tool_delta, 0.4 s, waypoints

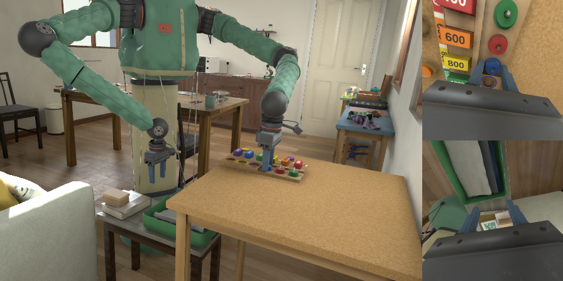R -195 511 1174, 0 100 0, -46 0 -89, 60. L 209 363 981, 0 100 0, -46 0 -89, 36. Base. Camera 1151, 1 28 96, 100 -5 0

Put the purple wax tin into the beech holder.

R500500500 L501498476500500500500 B500500500
